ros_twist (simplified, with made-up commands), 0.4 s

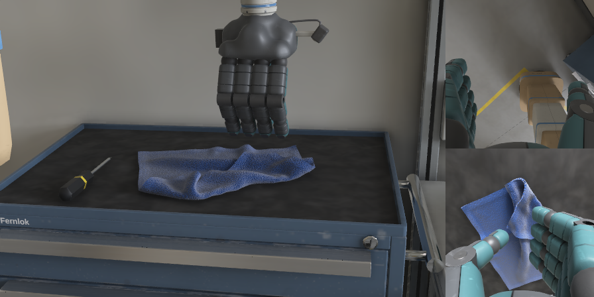R 259 -693 104, -2 -1 -100, -59 81 1, 36, tips 0 -32 181, 43 29 184, 14 29 184, -14 29 184, -43 29 184. L 651 242 98, 0 0 -100, 0 -100 0, 156, tips 0 97 180, 43 -93 183, 14 -93 183, -14 -93 183, -43 -93 183. Camera -586 -41 407, 79 -53 -32, -56 -82 -3

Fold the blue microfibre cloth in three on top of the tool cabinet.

right_twist: {linear: {x: 0.002, y: -0.002, z: 0.000}, angular: {x: 0.00, y: 0.00, z: 0.00}}
right_gripper: {position: 0.036}
right_thumb: {thumb_x: 0.000, thumb_y: 0.000, thumb_z: 0.000}
right_index: {index_x: 0.000, index_y: 0.000, index_z: 0.000}
right_middle: {middle_x: 0.000, middle_y: 0.000, middle_z: 0.000}
right_ring: {ring_x: 0.000, ring_y: 0.000, ring_z: 0.000}
right_little: {little_x: 0.000, little_y: 0.000, little_z: 0.000}
left_twist: {linear: {x: 0.003, y: -0.002, z: -0.001}, angular: {x: 0.00, y: 0.00, z: 0.00}}
left_gripper: {position: 0.156}
left_thumb: {thumb_x: 0.000, thumb_y: 0.000, thumb_z: 0.000}
left_index: {index_x: 0.000, index_y: 0.000, index_z: 0.000}
left_middle: {middle_x: 0.000, middle_y: 0.000, middle_z: 0.000}
left_ring: {ring_x: 0.000, ring_y: 0.000, ring_z: 0.000}
left_little: {little_x: 0.000, little_y: 0.000, little_z: 0.000}
